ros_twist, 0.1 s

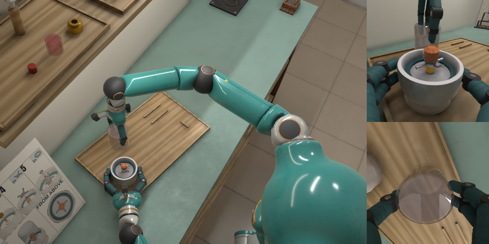R 634 -307 78, 0 2 -100, 47 -88 -2, 65, tips 0 -45 146, 12 37 147, -12 36 147. L 594 -164 52, 24 -96 -16, -97 -25 1, 84, tips 0 54 145, 12 -47 147, -12 -48 147. Base. Camera 460 494 1321, -3 -57 -82, -99 -7 9

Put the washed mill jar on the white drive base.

right_twist: {linear: {x: 0.000, y: 0.001, z: 0.020}, angular: {x: 0.00, y: 0.00, z: 0.00}}
right_gripper: {position: 0.050}
right_thumb: {thumb_x: 0.000, thumb_y: 0.000, thumb_z: 0.000}
right_index: {index_x: 0.000, index_y: 0.000, index_z: 0.000}
right_middle: {middle_x: 0.000, middle_y: 0.000, middle_z: 0.000}
left_twist: {linear: {x: 0.000, y: 0.000, z: 0.000}, angular: {x: 0.00, y: 0.00, z: 0.00}}
left_gripper: {position: 0.070}
left_thumb: {thumb_x: 0.000, thumb_y: 0.000, thumb_z: 0.000}
left_index: {index_x: 0.000, index_y: 0.000, index_z: 0.000}
left_middle: {middle_x: 0.000, middle_y: 0.000, middle_z: 0.000}
cmd_vel: {linear: {x: 0.000, y: 0.000}, angular: {z: 0.00}}
